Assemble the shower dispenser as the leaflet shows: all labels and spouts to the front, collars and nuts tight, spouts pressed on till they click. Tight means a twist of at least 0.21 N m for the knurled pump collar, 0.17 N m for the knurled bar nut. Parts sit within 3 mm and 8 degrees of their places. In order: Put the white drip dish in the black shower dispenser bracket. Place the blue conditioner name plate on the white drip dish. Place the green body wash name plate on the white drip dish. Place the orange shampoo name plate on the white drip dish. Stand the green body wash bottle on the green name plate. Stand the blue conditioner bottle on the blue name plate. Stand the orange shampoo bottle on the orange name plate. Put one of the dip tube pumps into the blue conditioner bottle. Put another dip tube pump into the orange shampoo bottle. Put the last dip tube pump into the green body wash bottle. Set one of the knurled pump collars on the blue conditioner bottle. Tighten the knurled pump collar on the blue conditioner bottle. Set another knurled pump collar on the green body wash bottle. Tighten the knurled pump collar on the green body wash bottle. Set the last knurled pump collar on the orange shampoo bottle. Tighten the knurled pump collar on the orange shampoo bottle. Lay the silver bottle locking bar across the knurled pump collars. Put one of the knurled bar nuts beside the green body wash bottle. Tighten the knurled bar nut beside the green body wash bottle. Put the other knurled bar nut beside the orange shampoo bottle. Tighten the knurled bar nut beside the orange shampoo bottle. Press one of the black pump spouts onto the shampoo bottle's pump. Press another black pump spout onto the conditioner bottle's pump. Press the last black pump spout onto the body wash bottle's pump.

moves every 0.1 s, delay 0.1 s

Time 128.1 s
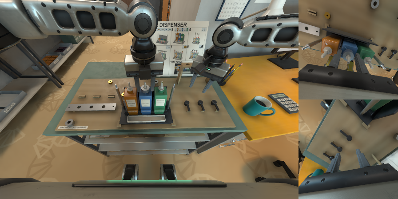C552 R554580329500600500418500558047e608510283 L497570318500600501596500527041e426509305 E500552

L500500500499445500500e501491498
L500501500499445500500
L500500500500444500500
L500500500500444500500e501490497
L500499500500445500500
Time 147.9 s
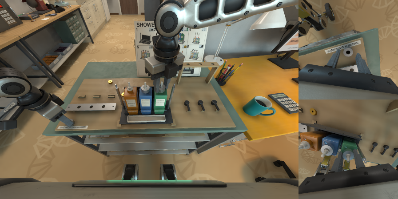C552 R512569318500600500593500538031e578493297 L412597299499600501413499549048e370528242 E500552

R500501500501560500500e492485493
R500500500500560500500
R500500500500560501500e490484492
R500500500500560501500
R500500500500560500500e488483491
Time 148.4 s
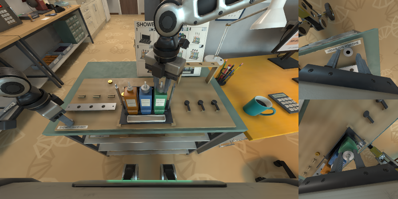C552 R512569318500600500568500426031e572484292 L412597299499600501413499549048e370528241 E500552

R500501501500556500500
R500500501500536500500
R500500500500510500510
R500500500501480500500
R500500500501457500500e509510506
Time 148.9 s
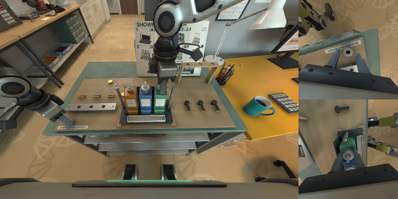C552 R512569318500600500515500401041e570481291 L412597299499600501413499549048e370528241 E500552

R500500500500446500500
R500500500500444500500e510514508
R501501501500445500500
R500500500500445499500
R500500500500445499500e507513506
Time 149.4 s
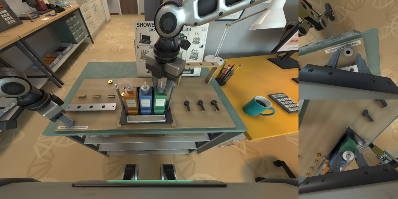C552 R512570318500600500590501456041e575489295 L412597299499600501413499549048e370528242 E500552

R500500500500445500500
R500500500500445500500e506512504
R500500500500445500500
R500500500500445500500e504511504
R500500500500445499500
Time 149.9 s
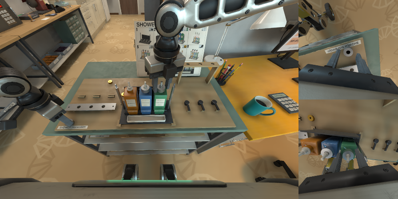C552 R512569318500600500590500544041e578494297 L412597299499600501413499549048e370528241 E500552

R500500500501444499500
R500501500500444500500e503511504
R500501500500445500500
R500500500500445500500
R500500500500445500500e502508502
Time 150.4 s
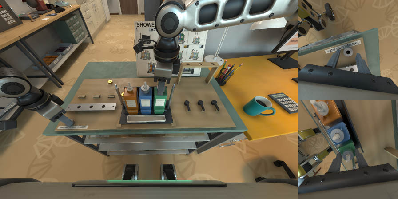C552 R512570318500600500509500600041e580500299 L412597299499600501413499549048e370528242 E500552

R500500500500449500500
R500500500500467499500
hold
R500500500501498500500
hold
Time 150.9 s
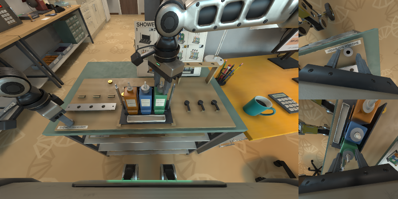C552 R512569318500600500443500582041e581504300 L412597299499600501413499549048e370528241 E500552

R500500500
R500500500500504500478
R500500500499523500500
R500500500499543500500e498492498
R500500500500553500500
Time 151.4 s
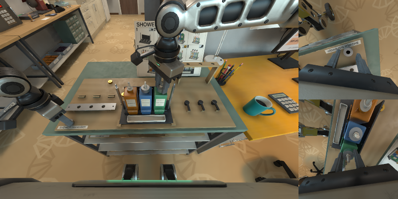C552 R512569318500600500463500593031e581502300 L412597299499600501413499549048e370528241 E500552

R500500500500555500500e497489497
R500500500500556501500
R500500500500556501500e497489496
R500500500500555500500
R499500500500555500500
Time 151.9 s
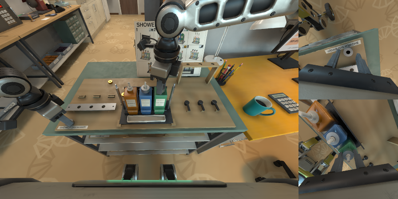C552 R512570318500600500550500586031e579498298 L412597299499600501413499549048e370528242 E500552

R500500500500555500500e495487496
R500500500500555500500
R500500500500556501500e494486494
R500500500500556500500
R500500500500555500500
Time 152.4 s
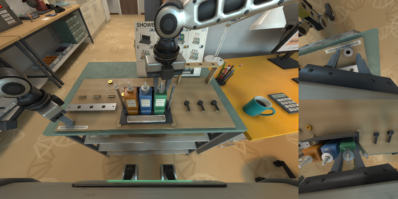C552 R512570318500600500600500493031e576490295 L412597299499600501413499549048e370528242 E500552

R500500500500555500500e492486494
R500500500500555501500
R500500500500556500500
R500500500500556500500e488484491
R500500501500552500500
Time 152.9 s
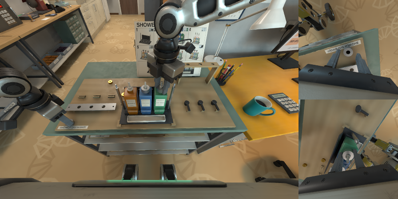C552 R512570318500600500556500417030e573485293 L412597299499600501413499549048e370528242 E500552

R500500500500489500500
hold
hold
hold
hold
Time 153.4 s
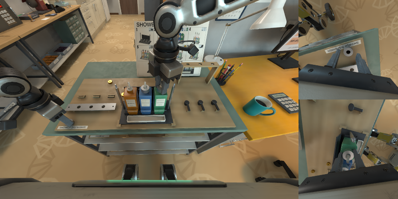C552 R512570318500600500547500412030e572484293 L412597299499600501413499549048e370528241 E500552

hold
R500500500500524500500
R500500500500544500500e490487493
R500500500500535500500
R500500500500514500510
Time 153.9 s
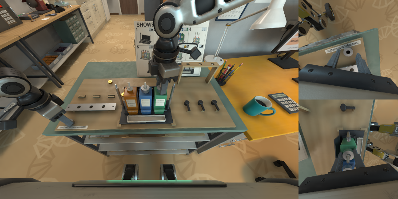C552 R512570318500600500511500401031e569481291 L412597299499600501413499549048e370528242 E500552

hold
hold
hold
R500499500 L500501501
R501495500 L500507501
R502489500500499500500 L500514500
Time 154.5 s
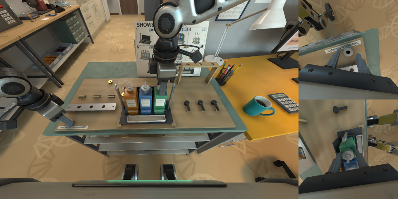C552 R512570318500600500506500400041e570481290 L412598299499600501413499549048e370528242 E500552

R507480500500496500500 L500515500
R514474503500492500500 L500512500500500499500
R525475510500484500500 L500506500
R535483516500477500500 L500502500500500500471
R541499518500477500500e532512495
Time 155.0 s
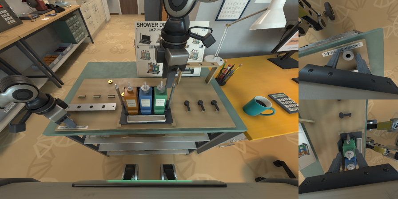C552 R520559321500600500523500403041e581481286 L412604299500600500413500549048e370529243 E500552

R543514517500482500500e533521499
R543527512500488499500e536530501
R544535508500493499500e537536500
R542537506500496500500e533534496
R538534505500497500500e530533494 L500499500
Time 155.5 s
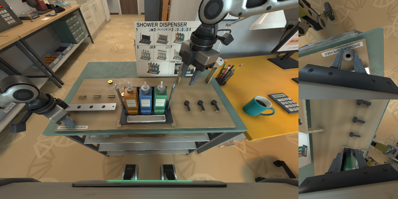C552 R543570327500600500547500412041e600496285 L412604299500600500413500549031e370529243 E500552

R529525503500497499500e522525494 L501495500
R520516502e513514495 L503489501500498500500
R510508502e505504497 L510479502500492500500
R503503501500500500500 L520470504500485500500
L530462507500479500500
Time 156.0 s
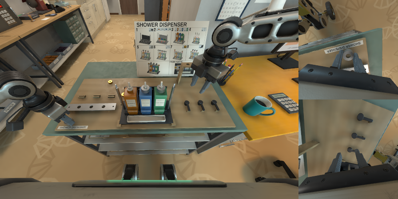C552 R554580328500600500550500413041e606503283 L414599299500600501410500544031e370528244 E500552

L537459509500474500500
L540458510500471500500
L541458510500470499500e515476540
L541457509499469499500e518474540
L541457509499469500500e521473539
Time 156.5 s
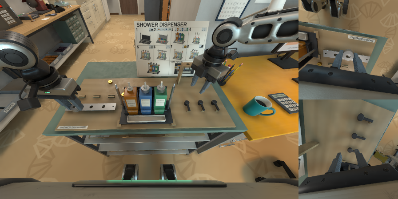C552 R554580329500600500550500413041e606503283 L433577304500600501400500499031e375520261 E500552

L543461510500468500500e526472538
L545464513500467499500e531470536
L547467514500465499500
L549470515500463500500
L549478515501462500500
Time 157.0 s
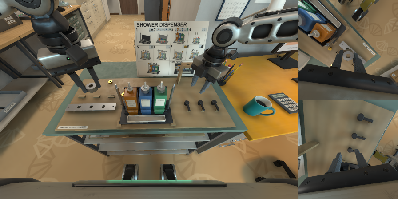C552 R554580329500600500550500413041e606503283 L459555310499600500422499437031e395502284 E500552

L547488515501462499500
L540505513500465499500e536487519
L532520511500470499500
L521529507501479500500
L511530504501488500500
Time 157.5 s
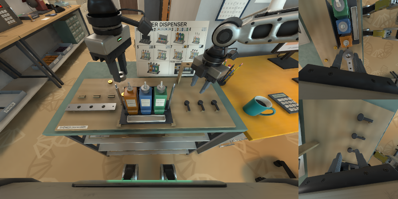C552 R554580329500600500550500413041e606503283 L480555317500600500473500404031e413496295 E500552

L504524501
L501515500500499499500
L499507500
hold
hold
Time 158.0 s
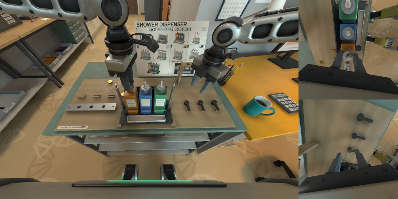C552 R554580329500600500550500413041e606503283 L482564317500600500479500402031e413499297 E500552

hold
L500502500500496500500
L500503500500491500500
L500505500500489501500
L500505500
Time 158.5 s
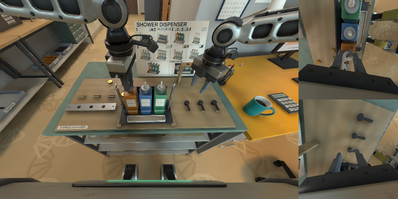C552 R554580329500600500550500413041e606503283 L482566317500600500489500401031e414499297 E500552

L500504500500518500500
L500504500500544499500e498509503
L500504500500558500500e498509503
L500503500500560500500e499509503
L500503500500560500500
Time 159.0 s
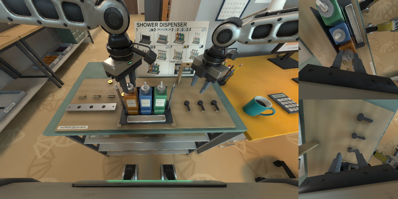C552 R554580329500600500550500413041e606503283 L482568317500600501426500433031e413504298 E500552

L500502500499560500500
L500502500499560500500e500509503
L501502500500560500500
L501502500500560500500
L500502500499560500500e500508502
